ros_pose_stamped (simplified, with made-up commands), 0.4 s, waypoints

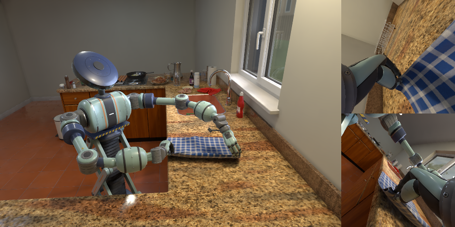R 487 132 65, -8 59 -80, -54 65 53, 0, tips 14 36 126, 22 51 126, 3 51 127, -12 47 121. L 792 368 66, 40 28 -87, -67 74 -7, 0, tips 17 -46 122, 22 -59 126, 5 -55 125, -13 -51 122. Camera 1242 -621 771, -64 66 -39, 73 68 -3
right_pose: {position: {x: 0.4872, y: 0.1321, z: 0.0653}, orientation: {x: -0.281, y: 0.907, z: 0.310, w: 0.053}}
right_gripper: {position: 0.0000}
right_thumb: {thumb_x: 0.0144, thumb_y: 0.0359, thumb_z: 0.1256}
right_index: {index_x: 0.0223, index_y: 0.0509, index_z: 0.1259}
right_middle: {middle_x: 0.0029, middle_y: 0.0505, middle_z: 0.1274}
right_ring: {ring_x: -0.0125, ring_y: 0.0466, ring_z: 0.1215}
left_pose: {position: {x: 0.7918, y: 0.3681, z: 0.0656}, orientation: {x: -0.356, y: 0.900, z: 0.057, w: 0.244}}
left_gripper: {position: 0.0000}
left_thumb: {thumb_x: 0.0170, thumb_y: -0.0457, thumb_z: 0.1217}
left_index: {index_x: 0.0215, index_y: -0.0587, index_z: 0.1258}
left_middle: {middle_x: 0.0046, middle_y: -0.0547, middle_z: 0.1247}
left_ring: {ring_x: -0.0126, ring_y: -0.0508, ring_z: 0.1220}

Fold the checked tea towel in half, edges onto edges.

right_pose: {position: {x: 0.5025, y: 0.1138, z: 0.0294}, orientation: {x: -0.276, y: 0.904, z: 0.324, w: 0.040}}
right_gripper: {position: 0.0001}
right_thumb: {thumb_x: 0.0170, thumb_y: 0.0565, thumb_z: 0.1184}
right_index: {index_x: 0.0197, index_y: 0.0388, index_z: 0.1211}
right_middle: {middle_x: 0.0043, middle_y: 0.0420, middle_z: 0.1229}
left_pose: {position: {x: 0.8081, y: 0.3504, z: 0.0287}, orientation: {x: -0.356, y: 0.899, z: 0.058, w: 0.247}}
left_thumb: {thumb_x: 0.0162, thumb_y: -0.0515, thumb_z: 0.1187}
left_index: {index_x: 0.0203, index_y: -0.0497, index_z: 0.1222}
left_middle: {middle_x: 0.0047, middle_y: -0.0516, middle_z: 0.1231}
left_ring: {ring_x: -0.0126, ring_y: -0.0517, ring_z: 0.1221}
